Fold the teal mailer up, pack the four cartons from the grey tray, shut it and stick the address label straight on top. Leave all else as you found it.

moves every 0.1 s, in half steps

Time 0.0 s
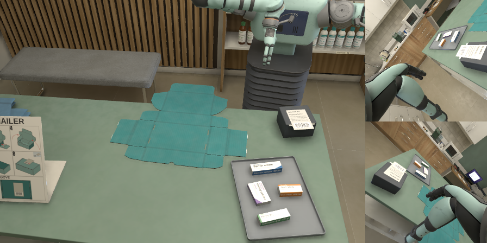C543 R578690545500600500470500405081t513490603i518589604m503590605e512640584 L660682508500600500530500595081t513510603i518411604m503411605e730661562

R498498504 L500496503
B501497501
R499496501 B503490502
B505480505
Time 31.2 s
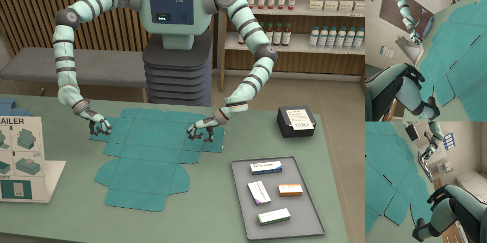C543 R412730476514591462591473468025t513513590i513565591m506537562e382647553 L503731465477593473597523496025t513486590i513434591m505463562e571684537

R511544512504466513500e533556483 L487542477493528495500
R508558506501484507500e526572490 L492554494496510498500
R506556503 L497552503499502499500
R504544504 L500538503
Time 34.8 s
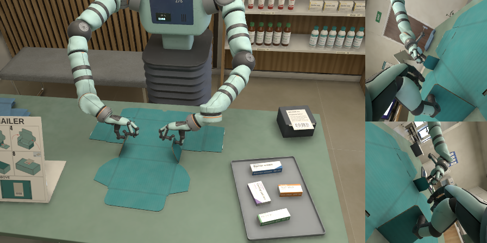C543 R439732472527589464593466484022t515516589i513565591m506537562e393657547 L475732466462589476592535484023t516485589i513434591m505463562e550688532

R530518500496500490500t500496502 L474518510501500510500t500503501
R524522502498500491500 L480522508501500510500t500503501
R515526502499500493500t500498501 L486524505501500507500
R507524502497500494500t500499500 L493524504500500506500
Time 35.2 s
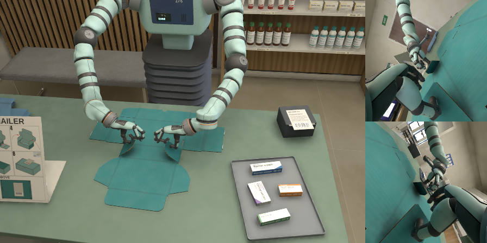C543 R444737472533587463590459484026t515512591i513565591m506537562e397665547 L470737467456587477590541484027t516488590i513434591m505463562e544691533

R503520503t499500500 L497520503
R501512504t499500500 L500512503
Lt500499500
hold
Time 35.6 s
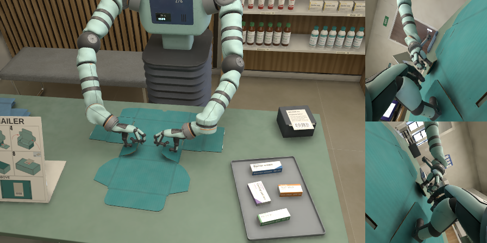C543 R445740472534586463590458485026t514512591i513565591m506537562e398669548 L470740467455586477589542484027t516488591i513434591m505463562e541692534

hold
Lt501500500
R500496503 Lt500501500i500498500
R494476503500500503500t501501500 L503488503t499508504i499492504
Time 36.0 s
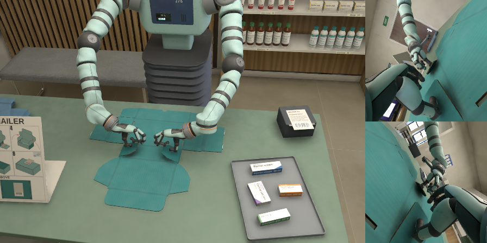C543 R444740472534586463590459485026t514512591i513565591m506537562e398669548 L470740467455586477589542484027t516488591i513433591m505463562e541692534

R488450505502502509500 L506476503500500497500t497515511i500487511
R484432515505504512500e468414497 L507470505500500494500t498520512i500484513
R479422525508506512500t499500500 L510468505499500493500t501520506i500485507
R490440542513522505500t499500500 L511462503500498494500
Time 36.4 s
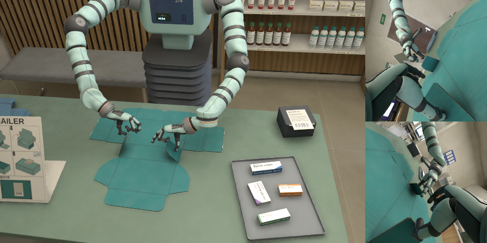C543 R441727474526590464592466480026t514513591i513565591m506537562e390651548 L472735467459588476591539484056t514508603i512415604m505463562e546690533

R509470563514542495500 L514462506500498494500t504506499
R522490575515552489500 L512458508500498492500t500500501
R529500579513554488500 L511456509503498489500t498498502
R528502578512554486500e440646588 L498466515508496485500t496497501
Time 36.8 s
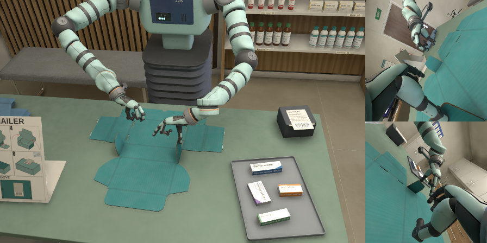C543 R445724492518593467573465441026t514513591i513565591m506537562e372658561 L475726468467591477594531487063t514513603i512412604m505463562e553686532

R523502572510554488500e474642581 L481478526509494481500e504464480
R523502569510556488500 L466492531511492479500e488462478
R525504569509556486500 L458504534512492478500e470468479
R528506572509556486500 L455510534512494475500e455476481
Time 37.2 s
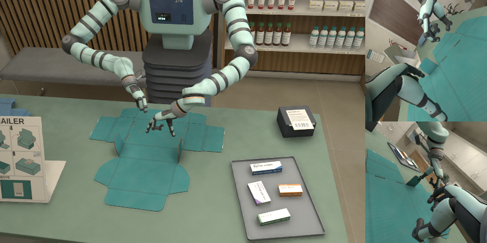C543 R450725507514594468538466414026t514513591i513565591m506537562e370685577 L467726475484597484599516495061t513511603i512412604m505463562e552678527

R528504572510558488500 L452510533512494475500e447478484
R530504571510558488500 L456514529511492479500e448482488
R531506572509556489500 L466520526508494485500
R528524566507546490500 L481526518505498490500
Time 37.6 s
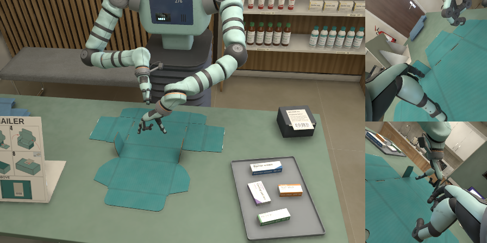C543 R455727523510595471496471404026t514513591i513565591m506537562e384707588 L459731481498600491600502500061t512511603i512412604m505463562e542675525

R525546556507534493500 L493528510
R518560540504520496500e535532541 L498528504501500499500
R510558526500508500500e506510521 L501524501
R504538513 L500514500
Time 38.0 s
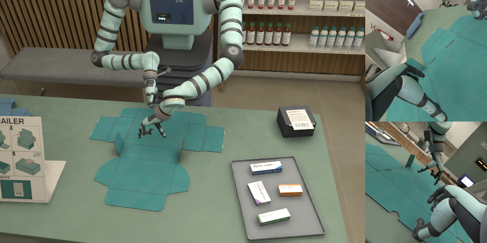C543 R458739530509596472483474405026t514513591i513565591m506537562e392716597 L458737482500600492600500500061t512511603i512412604m505463562e538678526

R501514504 L499504501
hold
hold
hold
hold
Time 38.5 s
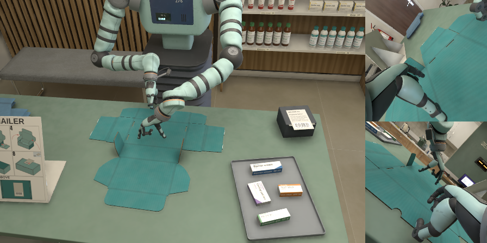C543 R458740530509596472483474405026t514513591i513565591m506537562e391716598 L458737481500600492600500500061t512511603i512412604m505463562e538678526

R501498501
R503500500
hold
hold
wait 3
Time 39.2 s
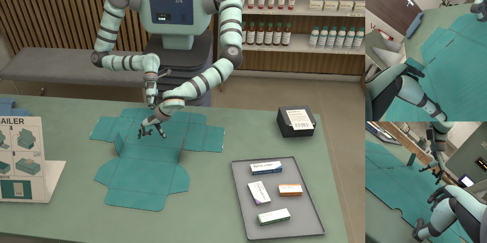C543 R458740530509596472483474405026t514513591i513565591m506537562e392716598 L458737481500600492600500500061t512511603i512412604m505463562e538678526

R503512503 L501518504
R504526504 L503538506
R503526506 L504536504
R501522504 L503526503
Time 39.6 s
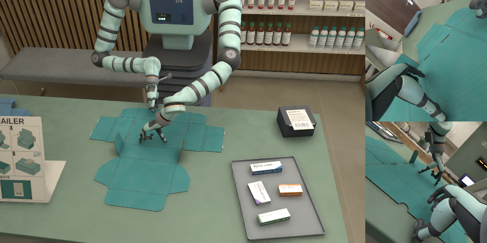C543 R459746530509596472483474405026t514513591i513565591m506537562e392716598 L458744482500600492600500500061t512511603i512412604m505463562e536682528

R500512500 L501522501
R499504496 L500522503
R498502489 Li501500500
R497502481 Lt502498501
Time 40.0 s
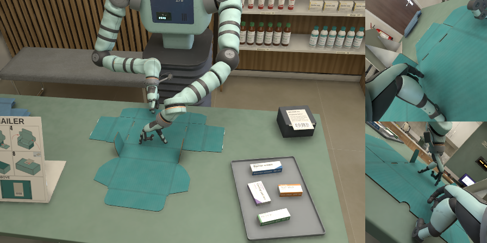C543 R459747530509596472483474405025t513513590i513565591m506537562e392716598 L458745482499600491600501500062t510512602i510411603m505463562e534683529

R497502481 L501520499
R495502486 Lt504497502i504500501
R496504487t499501500 Lt504497501
Rt499502500e498496491 Lt505497501i505500500
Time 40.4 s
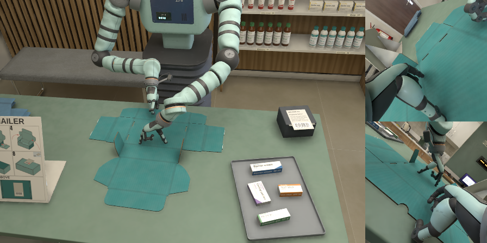C543 R459746529509596472484474405027t514511591i513565591m506537562e392716597 L458745482499600491600501500063t510513602i511411603m505463562e534683529

Lt505496501i505501500
Rt499503499 Lt506495501i505502500
Rt499504499 Lt506495502i505504502
R496500490 Lt506494502i505506503
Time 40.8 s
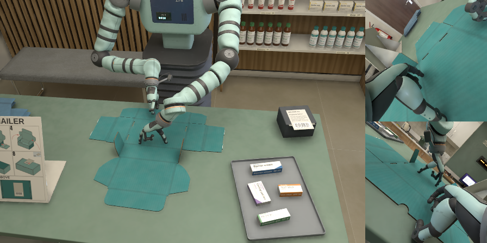C543 R459746529509596473484474405027t513511591i513565591m506537562e392715596 L458745482500600491600500500064t511513602i512410602m505463562e534683529

R496492493493502501500t500504499 Lt507494502i505509504
R496484496489502502500t500505499 Li505511503
R496476496486500502500 Lt507493503i505512504
R498470491481500503500 Lt506492503i504514504
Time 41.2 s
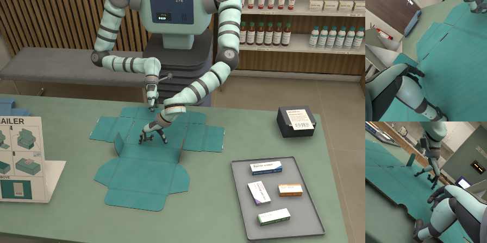C543 R458743529508593465484466407027t514511591i513565591m506537562e391716598 L458745482499600491600501500063t513513602i513411604m505463562e534683529

R496464487481500503500t499506498 Li504515504
R495460483481500503500e493492487
R494460473483500502500t499507497 Lt506491503
R493462466486500502500 Lt506490503
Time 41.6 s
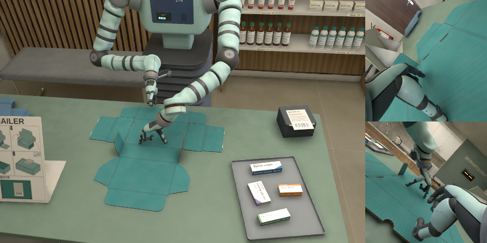C543 R458735525506588453484454412023t514515590i513565591m506537562e390714596 L458745482498600491600502500063t513513602i513412604m505463562e534683529

R494466464489500502500t499502499
R494470464491500502500t500497501 Lt505489503
R493478463
R493482460t500497501e497484470 Lt504488503
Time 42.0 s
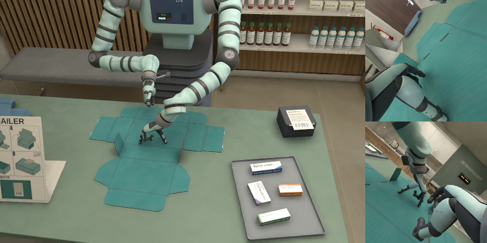C543 R456729517505586449485450415024t513514590i513565591m506537562e390713591 L458745482498600491600502500063t514513602i514412604m505463562e534683529

R493488457e498484469
R493496457e500486473 Lt504487504
R493506460e500488476
R493512463501500499500e499488479 Lt504486504
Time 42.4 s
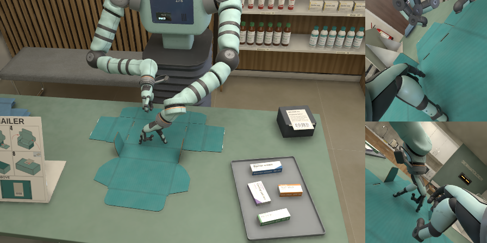C543 R455729509505586449485450415025t513513590i513565591m506537562e390709585 L458745482498600491600502500062t514512603i514412604m505463562e534683529

R494518467509500498500e501490480 Li502514503
R494518473514500498500e504490480 Lt503486504
R495518480514500498500e502492485
R496516484510500496500
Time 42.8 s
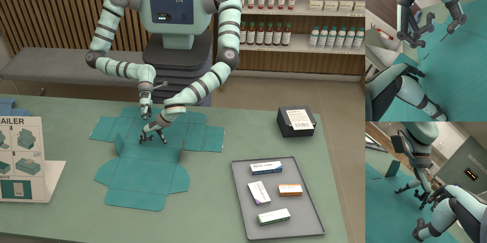C543 R454734503506590457484458410025t513513590i513565591m506537562e390707581 L458745482498600491600502500062t513512603i513412604m505463562e534683529

R498512489507500499500 Lt503486504
R499506493
Lt503485504
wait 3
Lt503485503
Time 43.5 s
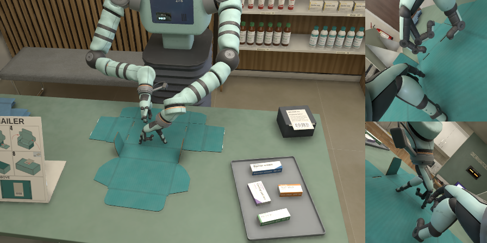C543 R454736501506591459484460410025t513513590i513565591m506537562e391707580 L458745482499600491600501500062t513511603i513412604m505463562e534683529

R497500497
Lt504484503i502514503
R499500499
hold
Lt503483504
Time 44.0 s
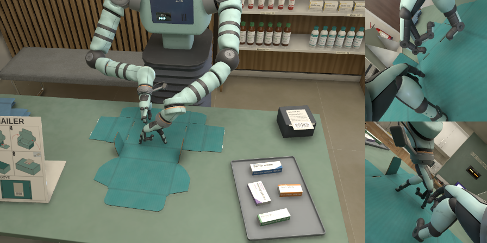C543 R454736501506591459484460410025t513513590i513565591m506537562e391707580 L458745482499600491600501500062t513512603i513411604m505463562e534683529

hold
hold
Lt503483504
Lt503482504
hold
hold
hold
hold
Lt503481504
hold
hold
hold
hold
hold
hold
Lt503480504
hold
Lt503481504
hold
Lt503482504i502515503
hold
hold
Lt503483504
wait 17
Lt503484503
hold
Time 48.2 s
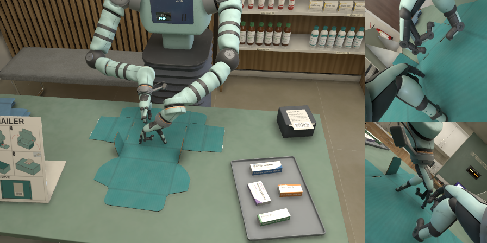C543 R454736501506591459484460410025t513513590i513565591m506537562e391707580 L458745482499600491600501500062t513512603i513412604m505463562e534683529

hold
hold
R503476524492500500500 Lt503485503
R508456556486500502500 Lt503486503
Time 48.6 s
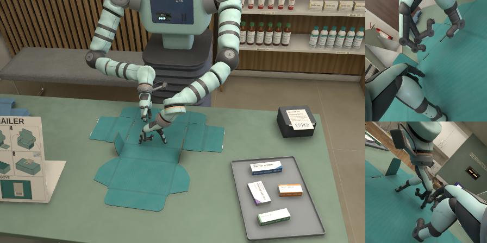C543 R454734503506590457484458411025t513513590i513565591m506537562e390707582 L458745482499600492600501500062t513512603i513412604m505463562e534683529

R513460585503500500500e500524544
R517476601524500497500e512530546
R518506590528500496500e518532549
R514536569524500497500e514526544
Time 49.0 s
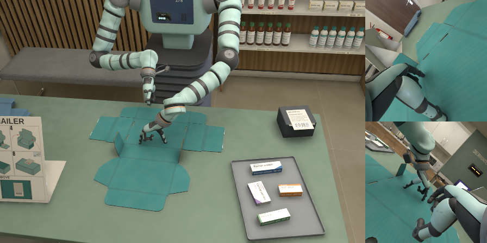C543 R457730523508594466484468407025t513513590i513565591m506537562e392713592 L458745482499600491600501500062t512512603i513411603m505463562e534683529

R508554544514500498500e501514534 Lt503487503
R503556524e495506521
R501534510e497502511
Re500500503
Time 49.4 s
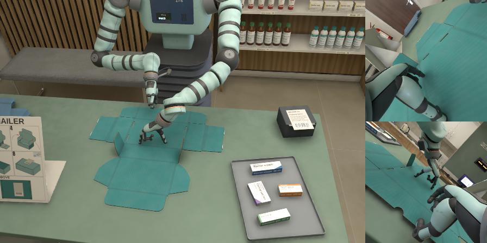C543 R458740530509595472483473405025t513513590i513565591m506537562e392715597 L458745482499600491600501500062t512512603i513412604m505463562e534683529

hold
R499500499
hold
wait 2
R500514497
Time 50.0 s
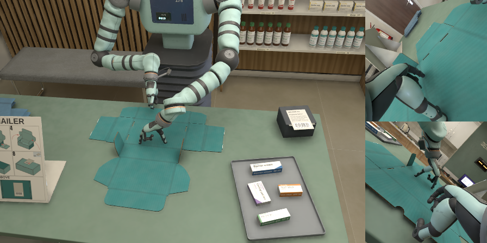C543 R458740530509596472483473405025t513513590i513565591m506537562e391715597 L458745482499600491600501500062t512512603i513412604m505463562e534683529

R502528496
R500528497
R500522497
R499514496
